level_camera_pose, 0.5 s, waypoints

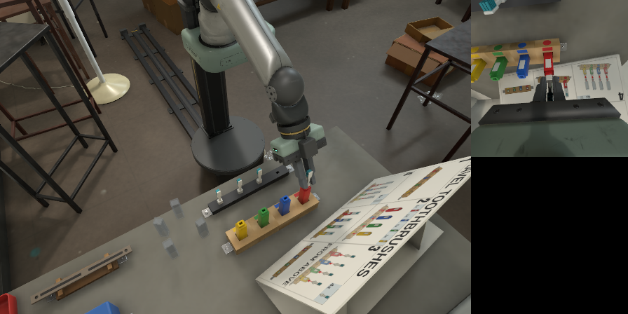R 133 576 381, 25 87 -44, 87 0 50, 12. Camera 688, -4 78 62, 100 6 0
R533644345525587456587500550012

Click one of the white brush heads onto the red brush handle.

R533645345525587456587500550034
